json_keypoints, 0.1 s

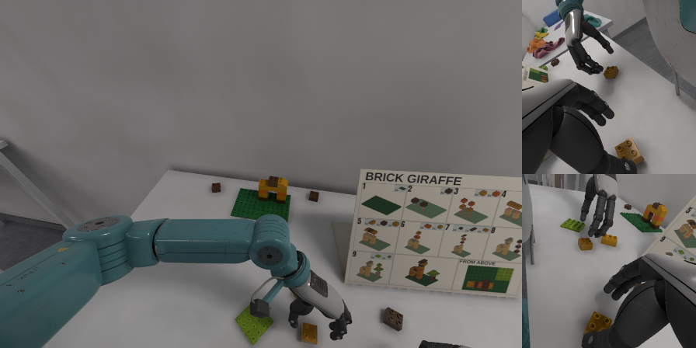R 171 -306 60, -25 36 -90, 82 57 0, 59, tips 15 10 124, 21 84 126, 4 84 125. L 259 -99 71, -24 4 -97, 15 99 0, 62, tips 15 -8 124, 21 -85 126, 4 -85 126. Base. Head 2 42. Camera 150 4 574, 74 3 -67, 4 -100 0
{"right": {"points": [201.0, -348.9, 167.7, 138.9, -328.1, 59.7, 204.0, -283.3, 59.8], "thumb": [15.2, 9.8, 124.2], "index": [20.9, 83.8, 125.6], "middle": [4.3, 84.0, 125.3]}, "left": {"points": [287.8, -104.0, 187.5, 265.5, -59.1, 71.1, 253.1, -139.7, 70.9], "thumb": [15.0, -8.2, 124.4], "index": [21.2, -84.8, 125.6], "middle": [3.8, -84.9, 125.6]}, "base": [0.0, 0.0, 0.000], "head": [0.036, 0.731]}

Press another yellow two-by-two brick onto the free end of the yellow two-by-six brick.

{"right": {"points": [201.7, -349.1, 134.7, 149.4, -321.3, 26.7, 195.5, -290.0, 26.8], "thumb": [15.2, 22.8, 124.2], "index": [20.9, 71.8, 125.6], "middle": [4.3, 72.0, 125.3]}, "left": {"points": [288.3, -104.4, 187.4, 266.0, -59.1, 71.0, 253.6, -140.3, 70.8], "thumb": [15.1, -8.1, 124.3], "index": [21.1, -85.0, 125.6], "middle": [3.8, -84.5, 125.6]}, "head": [0.037, 0.731]}
